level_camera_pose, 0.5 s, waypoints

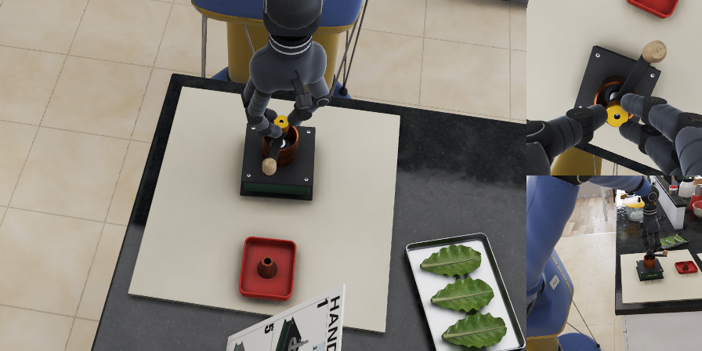R 50 961 681, -1 100 0, -98 -1 -22, 12, tips 0 -18 175, 15 16 178, -15 16 178. Camera 1122, 2 86 51, 100 -2 0
R513740420499600500402499478012t500500500i500500500m500500500

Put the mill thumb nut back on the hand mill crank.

R513740420499600500429499571000t500509496i500493498m500492497
